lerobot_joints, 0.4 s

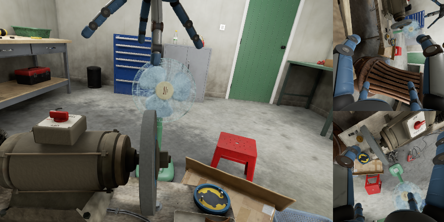R joints -73 -54 89 105 46 -99 98, 415 -713 518, -3 -16 -99, -24 -96 16, 195, tips 0 -109 179, 146 0 157, 0 110 179, -146 0 158. L joints 4 23 12 57 47 -115 93, 588 128 382, -33 -82 -47, 34 -57 75, 195, tips 0 110 179, 110 0 179, 0 -110 179, -110 0 179. Torso joints 469. Base. Camera 631 -242 538, -50 -79 -36, -86 50 9
{"right_j1.pos": -73.0, "right_j2.pos": -54.4, "right_j3.pos": 89.3, "right_j4.pos": 104.8, "right_j5.pos": 45.7, "right_j6.pos": -98.9, "right_j7.pos": 98.5, "right_grip.pos": 100, "right_thumb_x.pos": 0.0, "right_thumb_y.pos": -109.5, "right_thumb_z.pos": 178.9, "right_index_x.pos": 146.1, "right_index_y.pos": -0.2, "right_index_z.pos": 157.2, "right_middle_x.pos": -0.2, "right_middle_y.pos": 110.2, "right_middle_z.pos": 179.1, "right_ring_x.pos": -145.9, "right_ring_y.pos": 0.3, "right_ring_z.pos": 157.6, "left_j1.pos": 4.0, "left_j2.pos": 23.0, "left_j3.pos": 12.3, "left_j4.pos": 57.2, "left_j5.pos": 47.1, "left_j6.pos": -115.4, "left_j7.pos": 93.3, "left_grip.pos": 100, "left_thumb_x.pos": 0.0, "left_thumb_y.pos": 109.8, "left_thumb_z.pos": 178.8, "left_index_x.pos": 109.8, "left_index_y.pos": 0.0, "left_index_z.pos": 178.8, "left_middle_x.pos": 0.0, "left_middle_y.pos": -109.8, "left_middle_z.pos": 178.8, "left_ring_x.pos": -109.8, "left_ring_y.pos": 0.0, "left_ring_z.pos": 178.8, "t1.pos": 468.6, "forward.pos": 0.0, "left.pos": 0.0, "turn_left.pos": 0.0}

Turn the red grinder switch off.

{"right_j1.pos": -72.8, "right_j2.pos": -55.4, "right_j3.pos": 87.2, "right_j4.pos": 105.8, "right_j5.pos": 40.9, "right_j6.pos": -98.0, "right_j7.pos": 73.4, "right_grip.pos": 100, "right_thumb_x.pos": 0.0, "right_thumb_y.pos": -110.3, "right_thumb_z.pos": 178.8, "right_index_x.pos": 146.1, "right_index_y.pos": -0.4, "right_index_z.pos": 157.1, "right_middle_x.pos": -0.3, "right_middle_y.pos": 110.2, "right_middle_z.pos": 179.1, "right_ring_x.pos": -146.6, "right_ring_y.pos": -0.5, "right_ring_z.pos": 157.6, "left_j1.pos": 4.0, "left_j2.pos": 23.0, "left_j3.pos": 12.3, "left_j4.pos": 57.1, "left_j5.pos": 47.0, "left_j6.pos": -115.3, "left_j7.pos": 93.2, "left_grip.pos": 100, "left_thumb_x.pos": 0.0, "left_thumb_y.pos": 109.8, "left_thumb_z.pos": 178.8, "left_index_x.pos": 109.8, "left_index_y.pos": 0.0, "left_index_z.pos": 178.8, "left_middle_x.pos": 0.0, "left_middle_y.pos": -109.8, "left_middle_z.pos": 178.8, "left_ring_x.pos": -109.8, "left_ring_y.pos": 0.0, "left_ring_z.pos": 178.8, "t1.pos": 469.5, "forward.pos": 0.0, "left.pos": 0.0, "turn_left.pos": 0.0}
